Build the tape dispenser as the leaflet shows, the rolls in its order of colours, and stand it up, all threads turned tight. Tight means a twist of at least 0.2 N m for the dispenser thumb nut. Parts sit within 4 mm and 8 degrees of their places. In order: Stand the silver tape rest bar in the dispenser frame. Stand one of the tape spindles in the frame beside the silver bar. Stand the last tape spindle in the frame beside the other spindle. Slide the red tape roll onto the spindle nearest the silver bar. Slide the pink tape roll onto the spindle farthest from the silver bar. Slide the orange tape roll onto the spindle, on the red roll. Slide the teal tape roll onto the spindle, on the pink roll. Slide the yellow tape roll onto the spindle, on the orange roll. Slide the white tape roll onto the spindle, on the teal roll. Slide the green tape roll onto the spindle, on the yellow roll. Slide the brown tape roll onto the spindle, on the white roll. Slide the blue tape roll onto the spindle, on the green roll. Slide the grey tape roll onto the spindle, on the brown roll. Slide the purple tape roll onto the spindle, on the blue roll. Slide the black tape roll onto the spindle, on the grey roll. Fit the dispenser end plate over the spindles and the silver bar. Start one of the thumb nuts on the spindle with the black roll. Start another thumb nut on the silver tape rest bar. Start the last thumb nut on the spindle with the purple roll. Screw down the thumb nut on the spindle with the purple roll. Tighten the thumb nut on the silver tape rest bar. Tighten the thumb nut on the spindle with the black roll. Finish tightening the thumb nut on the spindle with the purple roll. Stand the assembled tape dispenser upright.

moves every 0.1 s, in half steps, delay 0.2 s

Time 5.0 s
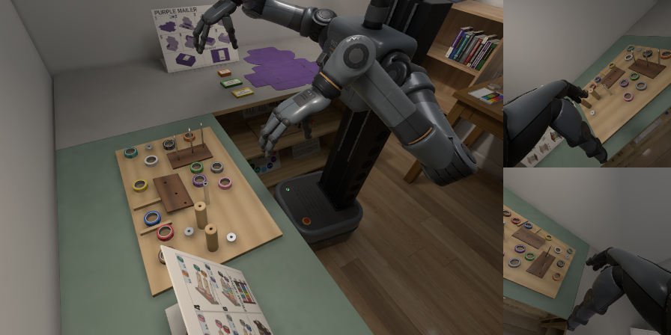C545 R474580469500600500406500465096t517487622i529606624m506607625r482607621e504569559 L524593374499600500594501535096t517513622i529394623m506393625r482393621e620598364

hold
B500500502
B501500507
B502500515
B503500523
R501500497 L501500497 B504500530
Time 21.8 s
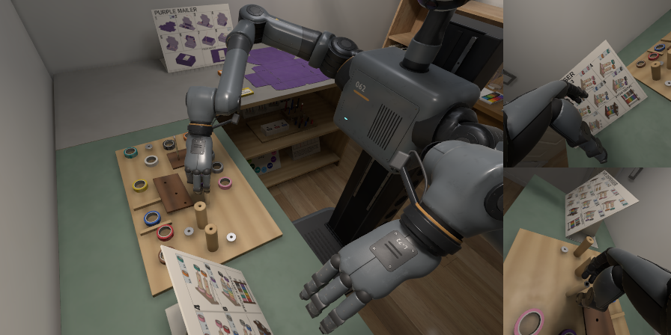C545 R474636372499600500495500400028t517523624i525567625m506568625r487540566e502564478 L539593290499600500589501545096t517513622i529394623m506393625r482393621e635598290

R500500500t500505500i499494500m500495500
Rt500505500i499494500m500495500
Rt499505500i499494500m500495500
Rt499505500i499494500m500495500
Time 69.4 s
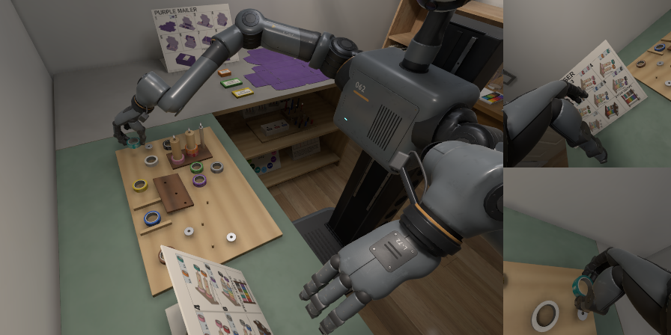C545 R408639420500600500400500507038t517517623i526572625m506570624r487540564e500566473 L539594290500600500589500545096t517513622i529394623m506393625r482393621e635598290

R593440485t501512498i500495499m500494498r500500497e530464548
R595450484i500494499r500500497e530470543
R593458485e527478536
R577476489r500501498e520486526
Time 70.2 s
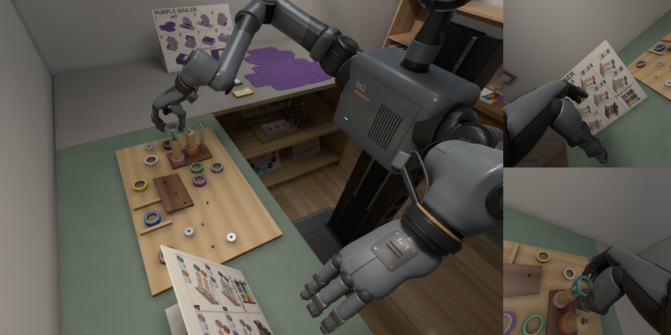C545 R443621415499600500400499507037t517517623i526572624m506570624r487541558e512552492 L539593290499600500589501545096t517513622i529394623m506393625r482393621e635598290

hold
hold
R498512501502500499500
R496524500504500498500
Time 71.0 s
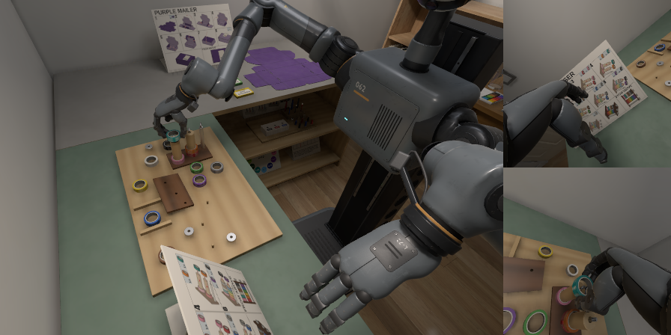C545 R443628415501600502400501507037t517517623i526572624m506570624r487542557e510554490 L539594290499600500589501545096t517513622i529394623m506393625r482393621e635598290

R500560500
R500564500e488516484
R500556500
R500542500
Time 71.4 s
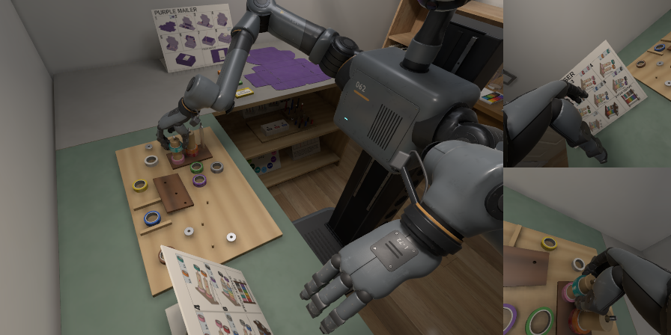C545 R443640415501600502400501507037t517517623i526572624m506570624r487542557e508558489 L539593290499600500589501545096t517513622i529394623m506393625r482393621e635598290

R501522502
hold
R500500500
hold
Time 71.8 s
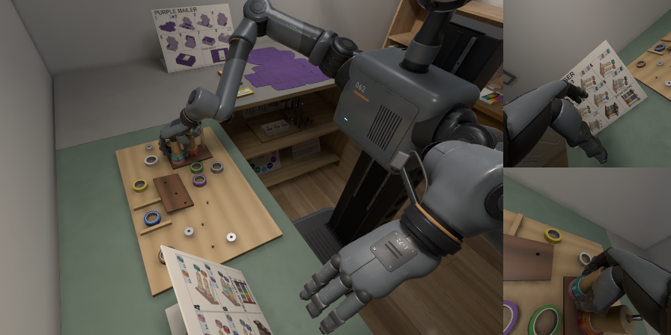C545 R443648415501600502400501507037t517517623i526572624m506570624r487542557e506561487 L539593290499600500589501545096t517513622i529394623m506393625r482393621e635598290

Rt500509499i500496499m500495499
Rt500503500i500499500m500498500
R501502502t500499500i500501500m500501500
Rt500499500i500501500m500501500
R500500500t500498500i500502500m500502500
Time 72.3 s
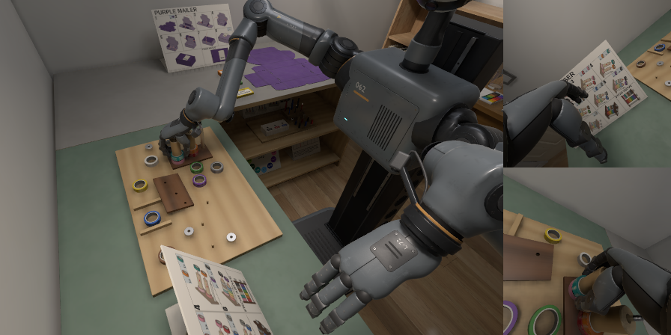C545 R443648415501600502400501507039t517516623i526572625m506571625r487542557e506561486 L539594290499600500589501545096t517513622i529394623m506393625r482393621e635598290

R500496500t500498500i500503500m500502500
R500492500t500495500i501506500m500507500r500499502
R499474498501496502500t500491500i501511500m500513500r500499505
R497454495501488502500t500494500r500498506
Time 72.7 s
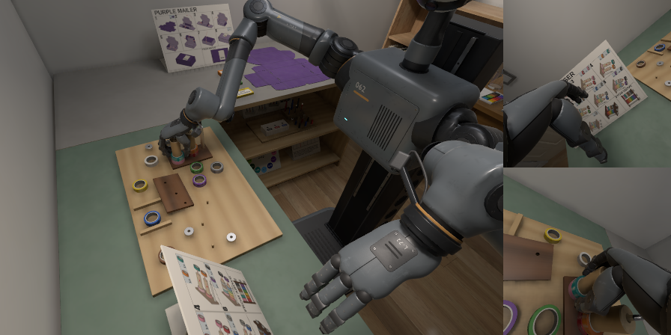C545 R443648415501600502400501507044t517514623i526575625m506573625r487542557e506561487 L539594290499600500589501545096t517513622i529394623m506393625r482393621e635598290

R487430482500474500500r500499506
R473418464499458498500m500503500r500499505
R459440444497446499500i500501500e496480479
R449474429498438501500r500500502
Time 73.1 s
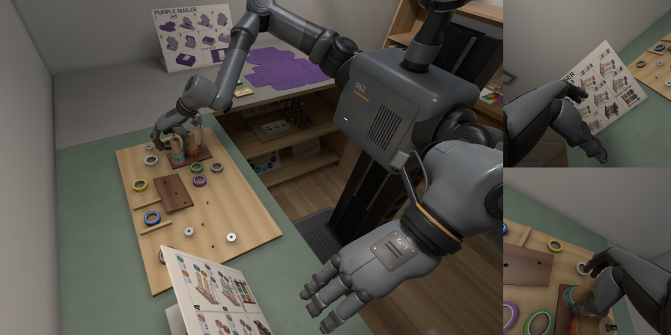C545 R441636412500600502400500492061t517507623i527585625m506585625r487540564e508558489 L539593290499600500589501545096t517513622i529394623m506393625r482393621e635598290

R444506427498436501500
R444528427497436499500
R448546432498438501500
R454552438498442501500
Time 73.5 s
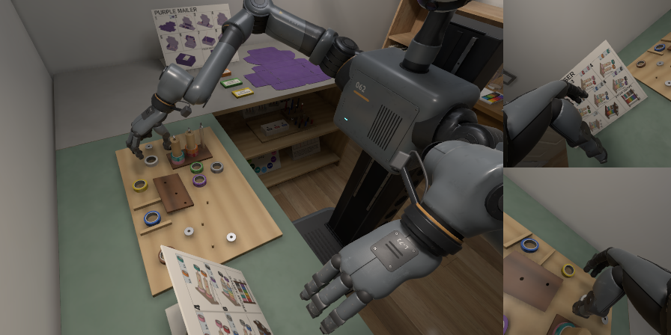C545 R430632397500600501415501448062t517507623i527586625m506586625r487540566e505557481 L539594290499600500589501545096t517513622i529394623m506393625r482393621e635598290

R466554454498454501500e477574440
R480550472498470501500e486564458
R490532489498484501500e493538477
Re496514493
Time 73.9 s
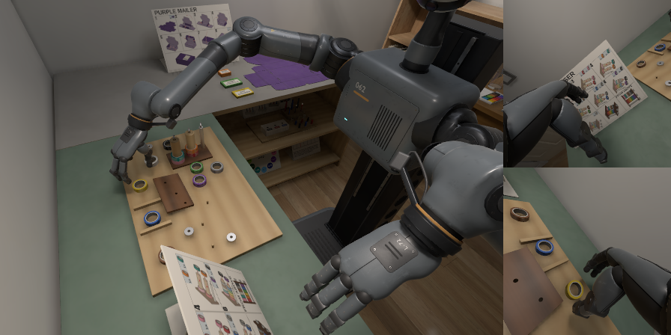C545 R421643385500600501441501420062t517507623i527586625m506586625r487540566e498569465 L539594290499600500589501545096t517513622i529394623m506393625r482393621e635598290

hold
hold
R500524500t500503500i500497500m500498500
R500546500501500502500t500506500i499495500m500495500
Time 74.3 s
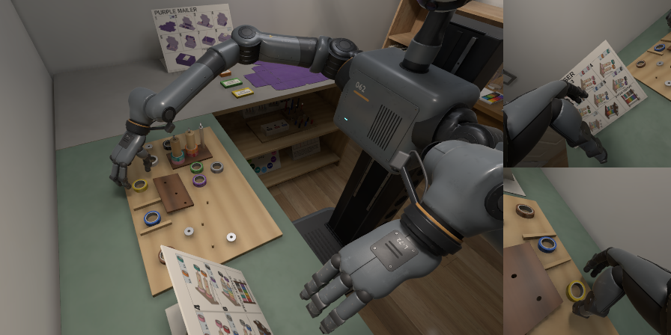C545 R420645385500600500444500417062t517507623i527586625m506586625r487540566e497574462 L539593290499600500589501545096t517513622i529394623m506393625r482393621e635598290

R500546500
R498530501t500505500i500495500m500495500
R500514500500500500500t500504500i500495500m500495500
Rt500504500i500495500m500495500
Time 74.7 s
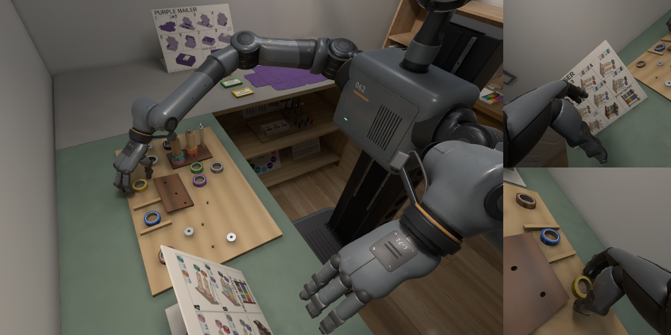C545 R420653385499600500444500417053t517512623i527581625m506582625r487540566e497578461 L539594290499600500589501545096t517513622i529394623m506393625r482393621e635598290

Rt500504500i500495500m500495500
Rt500504500i500495500m500495500
Rt500504500i500495500m500495500
R500496500t500499500i500499500m500494500
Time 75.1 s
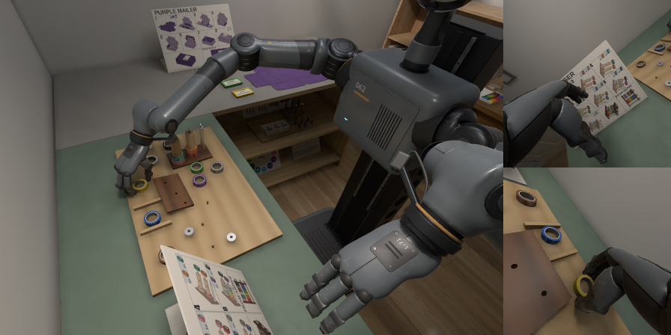C545 R420654385499600500444500417042t517517623i526575625m506576625r487540566e497579461 L539593290499600500589501545096t517513622i529394623m506393625r482393621e635598290

R500478500t501500500m500499500
R501456502500502500500t501505499i500498499m500498499
R511432513500512500500t501511498i500496499m500498498r500500497
R522416527500526500500t500510499e512426552
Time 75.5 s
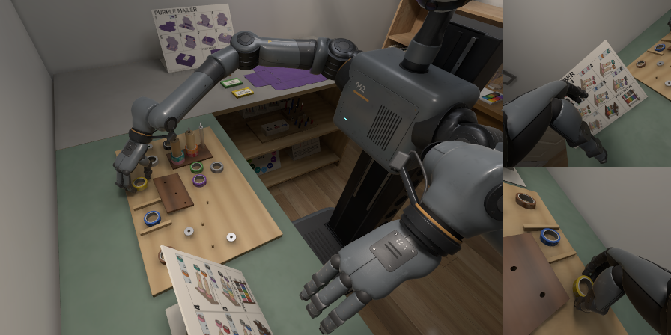C545 R420651384499600500444500417040t517516624i526573625m506572625r487540566e497578461 L539594290499600500589501545096t517513622i529394623m506393625r482393621e635598290

R538416546500538500500i500496500m500496499r500500497e523416569
R553426561499548498500t500509499i500495499r500500497e534426582
R559440569499554498500t501510499i500494499m500495499r500500497
R561450574501556497500t501511498r500500497
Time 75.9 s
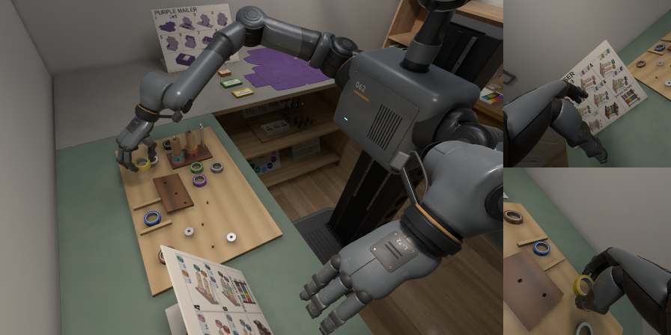C545 R426634392499600501427500431038t517518623i526573625m506573624r487540563e500564472 L539594290499600500589500545096t517513622i529394623m506393625r482393621e635598290

R563460578501556497500r500500497
R564468580502556499500
R565476582502556499500r500501498
R562484576501554497500
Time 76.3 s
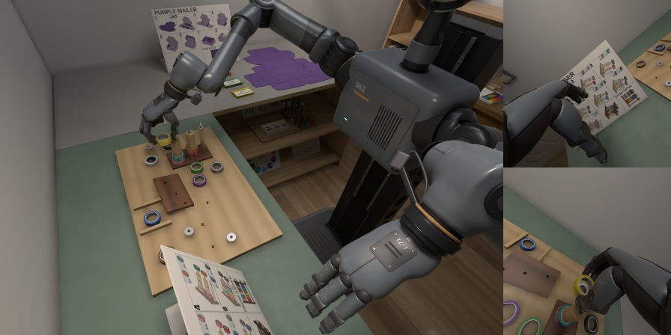C545 R440623408499600500406499467037t516519623i526573624m506572624r487540559e510555490 L539594290499600500589500545096t517513622i529394623m506393625r482393621e635598290

R551496562501542497500
R535506543501530497500r500501499e520496522
R516514523504516498500
R504514507
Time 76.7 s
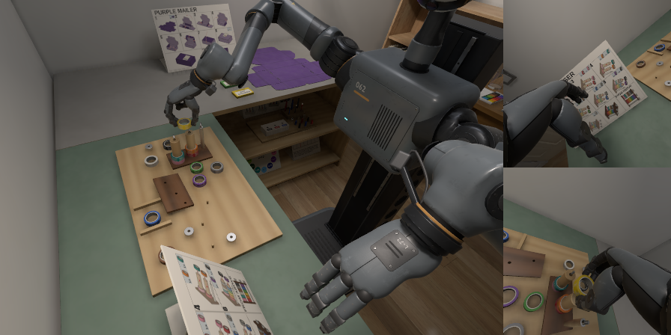C545 R452621423499600499400499502037t516519623i526573624m506572624r487541558e519554502 L539593290499600500589501545096t517513622i529394623m506393625r482393621e635598290

R501510502501500497500
R500502500
hold
hold
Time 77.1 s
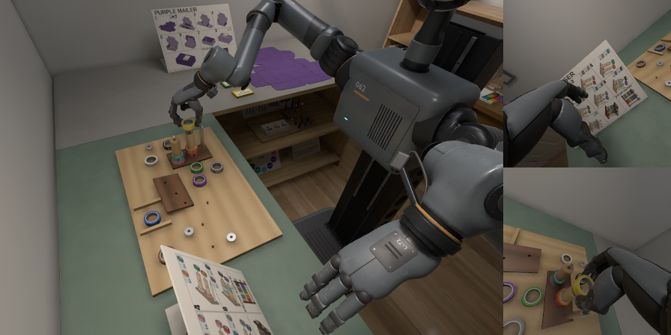C545 R453623425500600500400500507037t516519623i526573624m506572624r487542557e520554503 L539594290499600500589501545096t517513622i529394623m506393625r482393621e635598290

R500512500499500498500
R498524501
R498532501497500499500
R500536500
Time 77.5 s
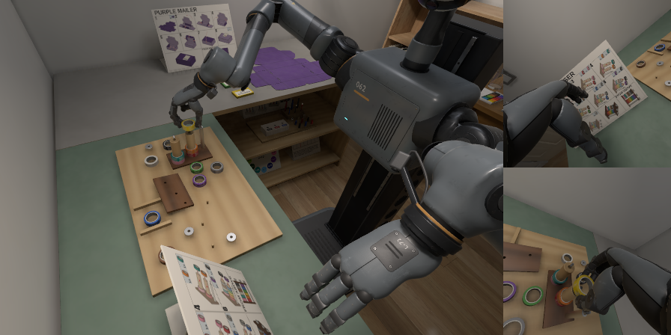C545 R454624425501600499400501506037t516519623i526573624m506572624r487542557e519554503 L539593290499600500589501545096t517513622i529394623m506393625r482393621e635598290

R500552500
R500566500
R500568500
R501558502e486510485
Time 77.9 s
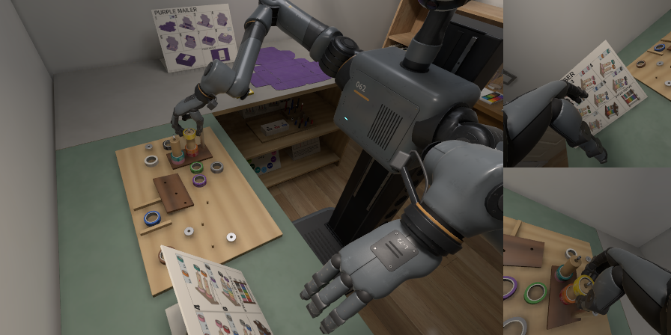C545 R453635425501600499400501506037t516519623i526573624m506572624r487542557e518557502 L539593290499600500589501545096t517513622i529394623m506393625r482393621e635598290

R501534502e492506493
Re498500496
hold
hold
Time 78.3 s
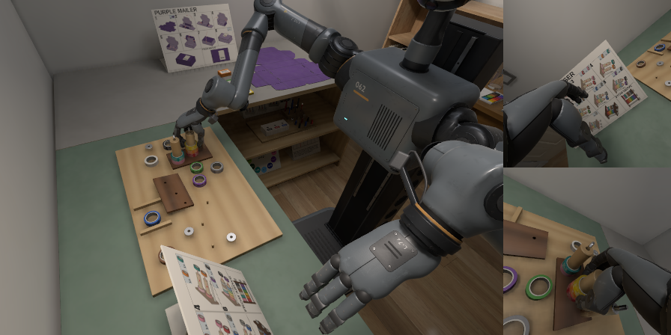C545 R453645425501600499400501506037t516519623i526573624m506572624r487542557e515560500 L539593290499600500589501545096t517513622i529394623m506393625r482393621e635598290

R500502500t501508499i500496499m500496499r500501499
Rt500503500i500499500m500499500r500501500
Rt500499500i500501500m500501500r500499500
Rt500499500i500501500r500499501
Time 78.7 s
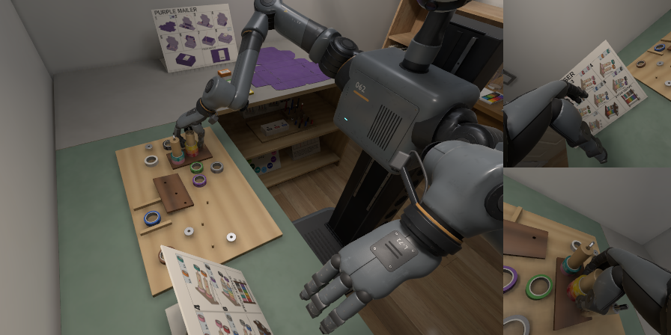C545 R453645425501600498400501506038t516519623i526573624m506572624r486542557e515559500 L539593290499600500589501545096t517513622i529394623m506393625r482393621e635598290

R500498500t500498500i500502500m500502500
R500494500t500498500i500503500m500503500
R500476500t500495500i501506500m500507500r500500501
R500454500500498500500t500491500i501510500m500511500r500499505
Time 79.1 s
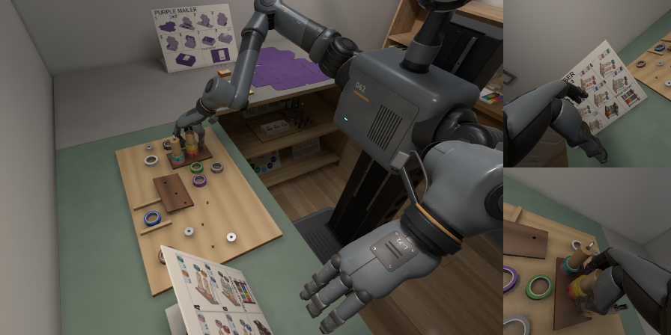C545 R453645425501600498400501506042t516516623i526575624m506574625r487542557e515559500 L539594290499600500589501545096t517513622i529394623m506393625r482393621e635598290

R495426498500496500500r500498506
R491406495502494499500r500499506
R483396493502490499500i500502500r500500505
R471400487500488500500t501500500
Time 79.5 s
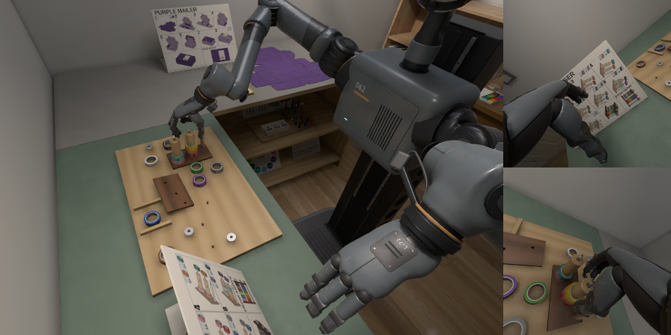C545 R453632425501600498400501505060t516508623i527584624m506585625r487540562e517557502 L539593290499600500589501545096t517513622i529394623m506393625r482393621e635598290

R446422477501486502500
R425452470503482501500
R416502466500480500500e464494449
R419548467501480502500
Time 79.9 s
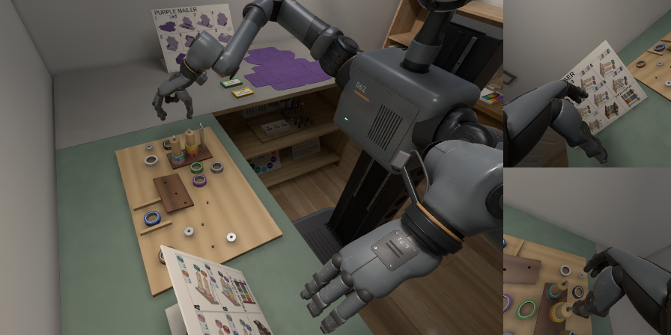C545 R444613421501600500400501495061t517508623i527585624m506586625r487540566e518553501 L539593290499600500589501545096t517513622i529394623m506393625r482393621e635598290

R429578475501482502500
R443594479499484503500
R457600486499486503500
R468600489499488503500e475538468
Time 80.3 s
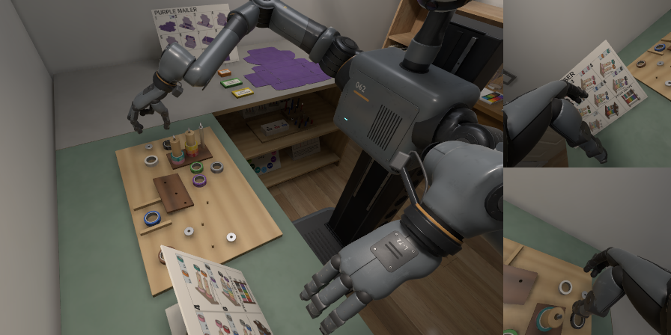C545 R427624414501600501402501480061t517508623i527586624m506586625r487540566e509555489 L539594290499600500589501545096t517513622i529394623m506393625r482393621e635598290

R481582494499492503500
R495560498
R500532500
R501510502
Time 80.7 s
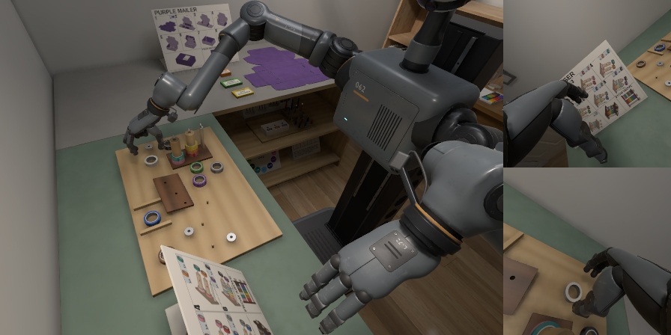C545 R421643412500600501404501472061t517508623i527586624m506586625r487540566e504562482 L539594290499600500589501545096t517513622i529394623m506393625r482393621e635598290

hold
hold
R500524500500498500500t500504500i500497500m500497500
R500546500t500506500i499494500m500495500
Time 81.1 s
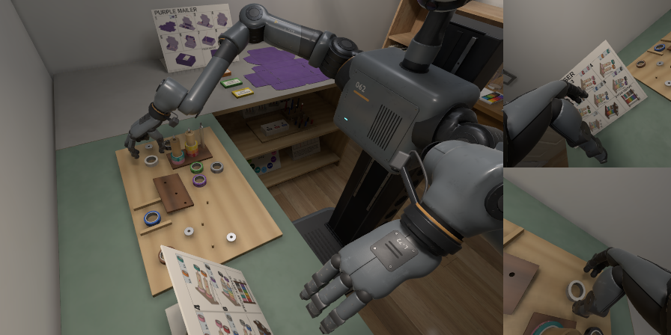C545 R421645412500600500404500472061t517508623i527586624m506586625r487540566e503564481 L539593290499600500589501545096t517513622i529394623m506393625r482393621e635598290

R500544500m500495500
R500530500t500505500i500495500m500495500
R500514500t500504500i500495500m500495500
Rt500504500i500495500m500495500
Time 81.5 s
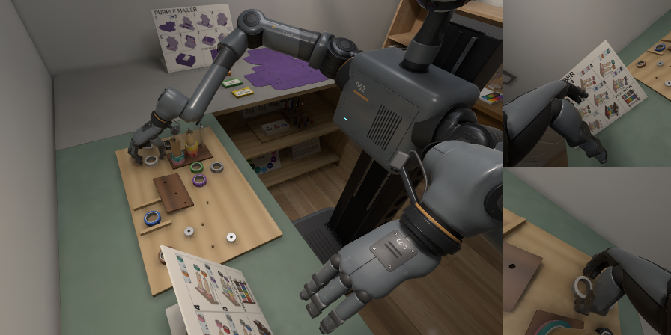C545 R421653412500600500404500471051t517513623i527580624m506581625r487540566e502568480 L539594290499600500589501545096t517513622i529394623m506393625r482393621e635598290

R500500500t500504500i500495500m500495500
Rt500504500i500496500m500495500
Rt500504500i500496500m500495500
R500496500t500499500i500501500m500495500
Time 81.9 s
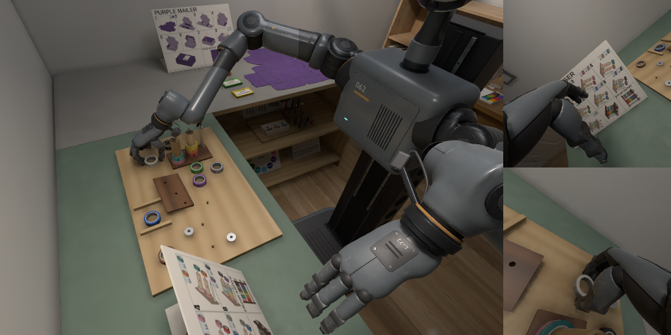C545 R421654412500600500404500471041t517517623i526575624m506575625r487540566e502569480 L539593290499600500589501545096t517513622i529394623m506393625r482393621e635598290

R501478502t500502500i500499500m500499500
R503454501t500507499i500497500m500498499r500500499e505474506
R509426500500504500500t501512498i500495499m500497498r500500497e514458515
R519408502500508500500t500509499i500496500e518458522
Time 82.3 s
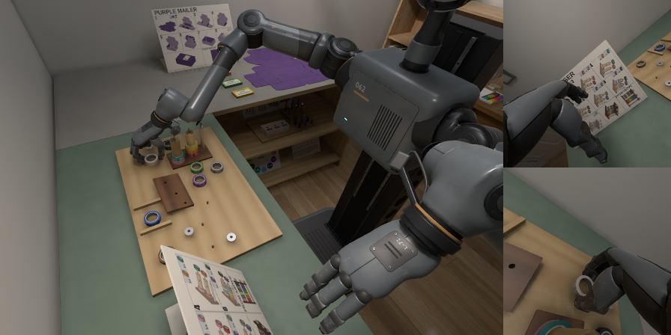C545 R421651412500600500404500471040t517517624i526574625m506572625r487540566e502568481 L539594290500600500589501545096t517513622i529394623m506393625r482393621e635598290

R538404504500510500500t501509499i500496499m500496499r500500497e525456532
R555408506502512499500t501509499i500495499m500495499r500500497
R569420508502514499500t501511498i500494499
R575438507499514498500r500500497
